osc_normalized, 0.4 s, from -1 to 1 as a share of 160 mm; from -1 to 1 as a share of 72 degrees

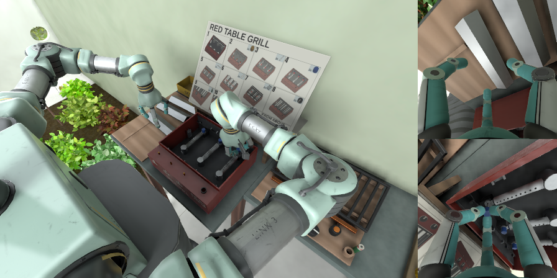R 527 -30 74, 24 0 -97, -48 87 -12, 10, tips 0 -13 146, 11 6 146, -11 6 146. L 452 351 59, 0 0 -100, 100 -7 0, 80, tips 0 48 147, 42 -24 147, -42 -24 146. Base. Camera 147 -286 676, 44 47 -77, 67 -74 -7

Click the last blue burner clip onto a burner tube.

[-0.001, -0.004, -0.003, 0.000, 0.000, 0.000, 1.00, 0.000, 0.000, 0.000, 0.000, 0.000, 0.000, 0.000, 0.000, 0.000, 0.000, 0.000, 0.000, 0.000, 0.000, 0.000, -0.13, 0.000, 0.000, 0.000, 0.000, 0.000, 0.000, 0.000, 0.000, 0.000, 0.000, 0.000, 0.000]
